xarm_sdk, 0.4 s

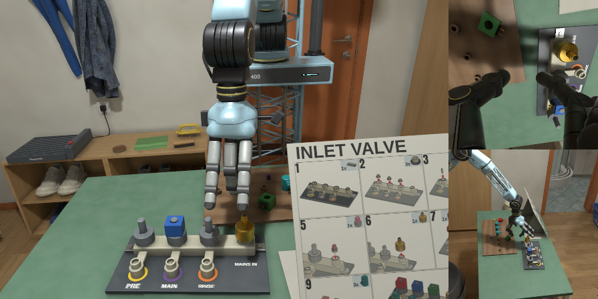R 769 -107 127, 6 0 -100, 100 -7 6, 40, tips 0 -33 176, 30 125 157, 0 30 178, -30 122 160. Base. Camera 1335 -63 458, -90 -10 -42, -9 99 -6
arm.set_servo_cartesian([768.7, -107.5, 127.4, 176.7, -0.1, 85.9])
arm.set_gripper_position(222)
arm.move_thumb(0.0, -32.6, 176.0)
arm.move_index(30.3, 125.1, 156.5)
arm.move_middle(0.0, 30.5, 178.1)
arm.move_ring(-30.3, 121.6, 159.7)
base.move(0.0, 0.0, 0.0)

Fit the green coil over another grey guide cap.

arm.set_servo_cartesian([718.8, -46.7, 99.2, 176.8, -0.1, 130.1])
arm.set_gripper_position(224)
arm.move_thumb(0.0, -32.7, 175.9)
arm.move_index(30.3, 124.6, 157.1)
arm.move_middle(0.0, 30.7, 178.1)
arm.move_ring(-30.3, 125.5, 155.9)
base.move(-0.1, 0.0, 0.0)
